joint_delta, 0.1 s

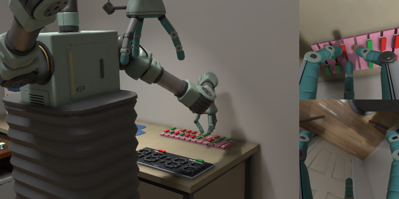R joints 119 23 -78 103 -106 133 129, 382 -65 507, 0 0 -100, 0 100 0, 142, tips 0 -82 147, 71 41 147, -71 41 147. L joints 41 39 104 77 -7 -125 -58, 105 725 68, 0 -2 -100, -96 -27 1, 30, tips 0 24 146, 20 -11 146, -20 -11 146. Torso joints 457. Base. Camera 948 -781 590, -60 77 -21, 79 61 -3

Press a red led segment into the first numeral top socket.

R500501500500500500499500 L436582462284543572438499i500500500m500500500 B500500500
